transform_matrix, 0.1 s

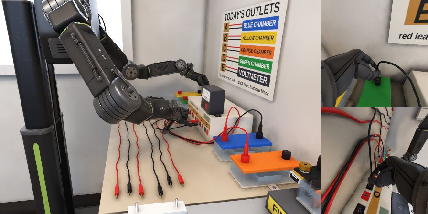R 504 -36 43, 82 13 -56, -16 99 -1, 0, tips 16 32 104, 14 49 105, 5 37 56, -9 35 50, -18 34 45. L 696 292 130, 38 -52 -77, -86 -50 -9, 0, tips 16 -33 104, 15 -49 105, 6 -37 56, -8 -34 50, -18 -34 46. Base. Camera 234 -935 410, 15 94 -30, 99 -15 0
right matrix: -0.550 -0.156 0.821 0.504 -0.092 0.988 0.126 -0.036 -0.830 -0.006 -0.557 0.043; gripper: 0.000; thumb: 0.016 0.032 0.104; index: 0.014 0.049 0.105; middle: 0.005 0.037 0.056; ring: -0.009 0.035 0.050; little: -0.018 0.034 0.045
left matrix: 0.337 -0.860 0.383 0.696 -0.694 -0.501 -0.516 0.292 0.636 -0.092 -0.766 0.130; gripper: 0.000; thumb: 0.016 -0.033 0.104; index: 0.015 -0.049 0.105; middle: 0.006 -0.037 0.056; ring: -0.008 -0.034 0.050; little: -0.018 -0.034 0.046
base: 0.000 0.000 0.000

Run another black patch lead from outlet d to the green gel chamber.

right matrix: -0.550 -0.156 0.820 0.506 -0.091 0.988 0.126 -0.036 -0.830 -0.005 -0.558 0.042; thumb: 0.013 0.034 0.103; index: 0.013 0.046 0.104; middle: 0.005 0.037 0.062; ring: -0.009 0.034 0.055; little: -0.018 0.033 0.049
left matrix: 0.338 -0.860 0.382 0.696 -0.694 -0.502 -0.516 0.291 0.636 -0.091 -0.767 0.129; thumb: 0.013 -0.034 0.104; index: 0.014 -0.048 0.105; middle: 0.006 -0.037 0.061; ring: -0.008 -0.033 0.055; little: -0.018 -0.033 0.050
